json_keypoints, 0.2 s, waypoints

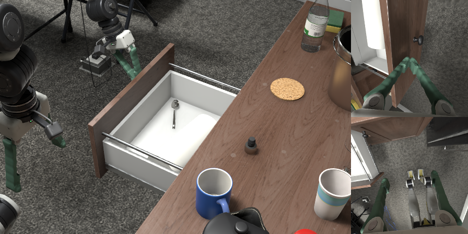R 429 61 381, 0 0 -100, 0 -100 0, 124. L 300 627 157, 47 0 -88, -88 12 -47, 0. Camera 998 -371 1153, -35 63 -69, 87 50 2
{"right": {"points": [429.4, 61.3, 501.0, 429.1, 133.3, 381.0, 429.2, -10.7, 381.0]}, "left": {"points": [243.7, 627.1, 263.2, 291.1, 628.0, 152.5, 308.7, 625.6, 161.8]}}

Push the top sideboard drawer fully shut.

{"right": {"points": [429.5, 61.1, 501.0, 429.2, 133.2, 381.1, 429.2, -10.8, 381.0]}, "left": {"points": [243.5, 625.7, 262.7, 291.7, 627.1, 152.4, 309.2, 624.7, 161.8]}}
